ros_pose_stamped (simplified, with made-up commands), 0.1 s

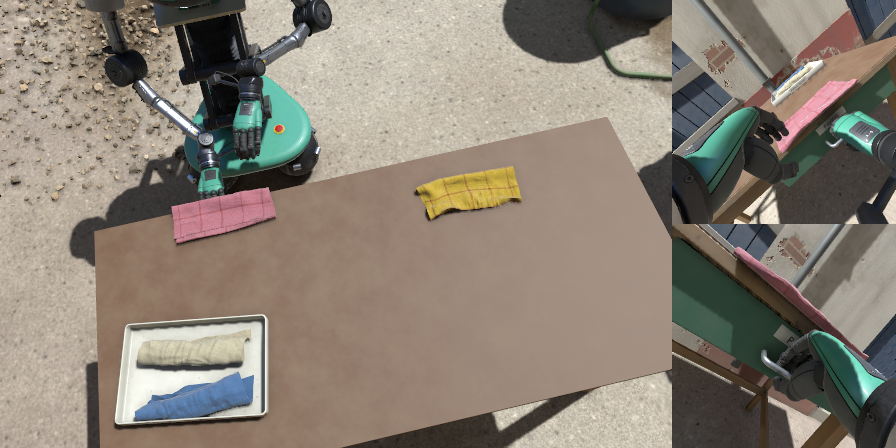R 655 -48 703, 67 0 -74, 74 0 67, 12, tips 15 32 124, 21 59 125, 4 59 125, -13 58 122, -28 61 109. L 565 66 870, 43 -13 -89, -86 25 -45, 44, tips 15 -17 125, 21 -76 125, 4 -76 125, -13 -77 121, -27 -78 109. Base. Camera 1448 234 2154, -42 2 -91, 20 98 -7
right_pose: {position: {x: 0.6550, y: -0.0477, z: 0.7026}, orientation: {x: 0.661, y: 0.658, z: 0.255, w: 0.255}}
right_gripper: {position: 0.0123}
right_thumb: {thumb_x: 0.0153, thumb_y: 0.0317, thumb_z: 0.1242}
right_index: {index_x: 0.0207, index_y: 0.0594, index_z: 0.1254}
right_middle: {middle_x: 0.0039, middle_y: 0.0588, middle_z: 0.1254}
right_ring: {ring_x: -0.0125, ring_y: 0.0578, ring_z: 0.1220}
right_little: {little_x: -0.0279, little_y: 0.0610, little_z: 0.1095}
left_pose: {position: {x: 0.5652, y: 0.0660, z: 0.8698}, orientation: {x: -0.583, y: 0.779, z: -0.186, w: 0.136}}
left_gripper: {position: 0.0439}
left_thumb: {thumb_x: 0.0150, thumb_y: -0.0171, thumb_z: 0.1246}
left_index: {index_x: 0.0212, index_y: -0.0761, index_z: 0.1251}
left_middle: {middle_x: 0.0041, middle_y: -0.0759, middle_z: 0.1254}
left_ring: {ring_x: -0.0130, ring_y: -0.0773, ring_z: 0.1215}
left_little: {little_x: -0.0275, little_y: -0.0784, little_z: 0.1089}
base: {forward: 0.0000, left: 0.0000, turn_left: 0.000}

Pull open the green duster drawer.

right_gripper: {position: 0.0042}
right_thumb: {thumb_x: 0.0153, thumb_y: 0.0358, thumb_z: 0.1242}
right_index: {index_x: 0.0207, index_y: 0.0544, index_z: 0.1254}
right_middle: {middle_x: 0.0039, middle_y: 0.0538, middle_z: 0.1254}
right_ring: {ring_x: -0.0125, ring_y: 0.0536, ring_z: 0.1220}
right_little: {little_x: -0.0279, little_y: 0.0551, little_z: 0.1095}
left_pose: {position: {x: 0.5653, y: 0.0660, z: 0.8698}, orientation: {x: -0.583, y: 0.779, z: -0.186, w: 0.136}}
left_gripper: {position: 0.0438}
left_thumb: {thumb_x: 0.0145, thumb_y: -0.0171, thumb_z: 0.1246}
left_index: {index_x: 0.0212, index_y: -0.0762, index_z: 0.1251}
left_middle: {middle_x: 0.0041, middle_y: -0.0760, middle_z: 0.1253}
left_ring: {ring_x: -0.0130, ring_y: -0.0773, ring_z: 0.1214}
left_little: {little_x: -0.0273, little_y: -0.0780, little_z: 0.1088}
base: {forward: -0.0001, left: 0.0000, turn_left: 0.000}
